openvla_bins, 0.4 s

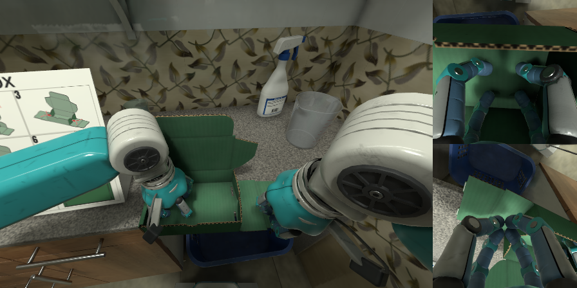R 106 124 295, -7 54 84, -97 -25 7, 6, tips 0 -10 123, 10 0 123, 0 10 123, -10 0 123. L -94 138 378, 6 66 75, -66 59 -47, 41, tips 0 26 125, 28 0 123, 0 -28 123, -27 0 123. Base. Head 0 45. Camera 383, 0 -71 -71

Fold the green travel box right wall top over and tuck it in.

157 136 119 142 113 94 13 128 128 128 128 128 128 128 128 128 128 128 128 128 128 128 128 128 128 82 128 128 128 128 128 128 128 128 128 126 128 128 128 128 128 128 128
